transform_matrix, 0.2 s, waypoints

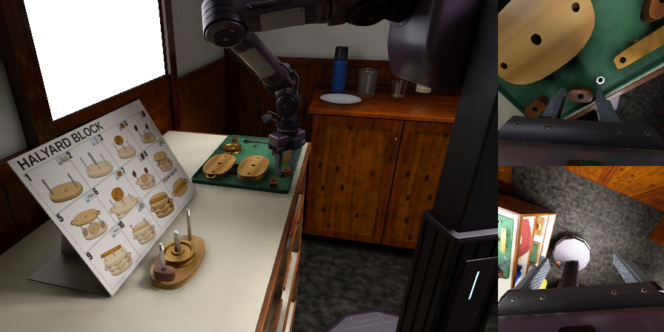R 457 -165 1242, 0 0 -100, 0 -100 0, 110. L 286 318 888, 0 0 -100, 45 -89 0, 51. Base. Camera -689 613 1371, 89 -16 -42, -18 -98 0
right matrix: 1.000 -0.001 -0.003 0.457 -0.001 -1.000 -0.001 -0.165 -0.003 0.001 -1.000 1.242; gripper: 0.110
left matrix: 0.891 0.454 0.003 0.286 0.454 -0.891 -0.001 0.318 0.002 0.002 -1.000 0.888; gripper: 0.051
base: 0.000 0.000 0.000

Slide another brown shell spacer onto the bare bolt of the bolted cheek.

right matrix: 1.000 -0.001 -0.001 0.457 -0.001 -1.000 0.000 -0.165 -0.001 0.000 -1.000 1.242
left matrix: 0.891 0.455 0.004 0.285 0.455 -0.891 -0.001 0.318 0.003 0.003 -1.000 0.889; gripper: 0.011
